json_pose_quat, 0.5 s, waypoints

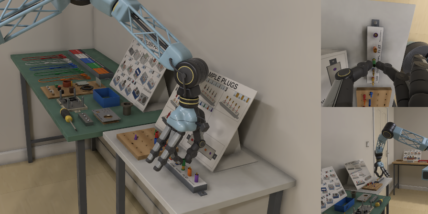R 768 -121 66, -4 -3 -100, -98 -20 5, 6, tips 0 -17 175, 30 109 170, 0 13 177, -30 106 172. Camera 367 -1213 676, 26 90 -36, 96 -27 3
{"arm": {"position": [0.768, -0.121, 0.066], "rotation": [0.024, 0.776, -0.630, -0.006], "gripper": 0.006, "thumb": [0.000, -0.017, 0.175], "index": [0.030, 0.109, 0.170], "middle": [0.000, 0.013, 0.177], "ring": [-0.030, 0.106, 0.172]}}

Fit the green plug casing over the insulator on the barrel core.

{"arm": {"position": [0.768, -0.120, 0.053], "rotation": [0.026, 0.776, -0.630, -0.008], "gripper": 0.000, "thumb": [0.000, -0.010, 0.173], "middle": [0.000, 0.002, 0.173], "ring": [-0.030, 0.109, 0.169]}}
